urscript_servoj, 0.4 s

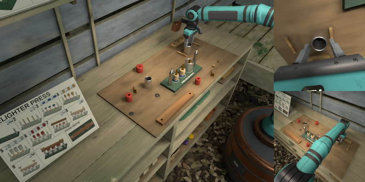R joints 13 15 91 0 74 4, 780 -166 89, 0 0 -100, 29 96 0, 61. Camera 513 1213 960, 31 -64 -70, -90 -44 0
servoj([0.2264, 0.2565, 1.5921, -0.0002, 1.2864, 0.0651])
rq_move(114)

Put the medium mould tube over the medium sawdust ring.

servoj([0.2268, 0.2611, 1.6145, 0.0000, 1.2588, 0.0646])
